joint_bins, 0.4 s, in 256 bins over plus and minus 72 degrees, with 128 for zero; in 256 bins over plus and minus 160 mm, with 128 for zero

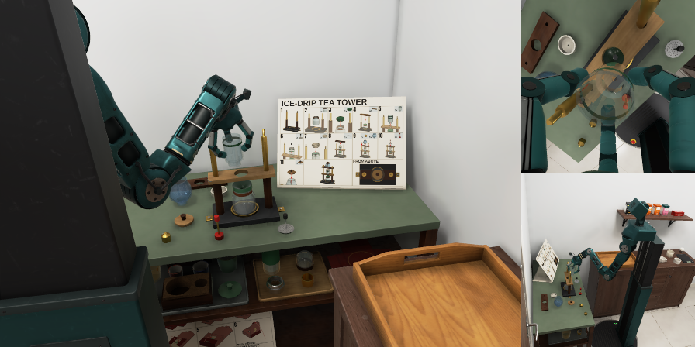R joints 48 12 115 41 -84 131, 443 -266 249, 31 -12 -94, -94 -19 -29, 50, tips 0 -33 152, 29 17 152, -29 17 152. Torso joints 745. Base. Camera -653 -285 743, 88 -4 -47, -9 -99 -7

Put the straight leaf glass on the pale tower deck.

127 131 112 129 139 120 61 128 128 128 128 128 128 128 128 128 128 128 128 128
